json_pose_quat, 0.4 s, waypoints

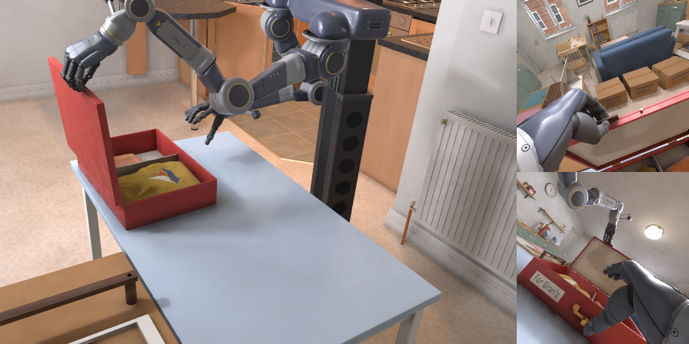R 383 -1 126, 63 51 -58, 45 37 81, 96, tips 15 -12 123, 21 106 124, 4 106 125, -13 107 122, -28 105 102. L 718 235 382, 17 -30 -94, -93 -36 -5, 2, tips 16 -42 121, 21 -59 124, 4 -60 124, -12 -60 121, -28 -60 109. Base. Camera 639 1438 776, -27 -84 -48, -96 27 6
{"right": {"position": [0.383, -0.001, 0.126], "rotation": [0.197, 0.382, 0.803, 0.414], "gripper": 0.096, "thumb": [0.015, -0.012, 0.123], "index": [0.021, 0.106, 0.124], "middle": [0.004, 0.106, 0.125], "ring": [-0.013, 0.107, 0.122], "little": [-0.028, 0.105, 0.102]}, "left": {"position": [0.718, 0.235, 0.382], "rotation": [0.076, 0.811, -0.558, 0.157], "gripper": 0.002, "thumb": [0.016, -0.042, 0.121], "index": [0.021, -0.059, 0.124], "middle": [0.004, -0.060, 0.124], "ring": [-0.012, -0.060, 0.121], "little": [-0.028, -0.060, 0.109]}, "base": [0.000, 0.000, 0.000]}

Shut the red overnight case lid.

{"right": {"rotation": [0.198, 0.382, 0.802, 0.414], "little": [-0.028, 0.104, 0.102]}, "left": {"position": [0.682, 0.222, 0.384], "rotation": [0.049, 0.800, -0.571, 0.175], "gripper": 0.001, "thumb": [0.016, -0.040, 0.122], "index": [0.021, -0.057, 0.124], "middle": [0.004, -0.059, 0.124], "ring": [-0.012, -0.059, 0.120], "little": [-0.028, -0.058, 0.109]}}
